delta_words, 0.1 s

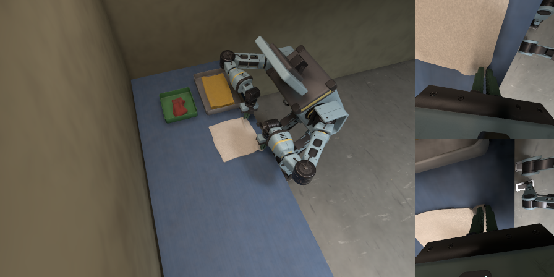R 201 1364 1074, -11 99 -4, 95 11 30, 7. L 285 1364 839, -9 100 -4, 95 10 31, 7. Base. Camera 2179, -3 83 55, 100 4 0

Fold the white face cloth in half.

R left 1 down 2 near 1 tipaway 0 L left 2 down 3 near 1 tipaway 0 close 1 B500500500
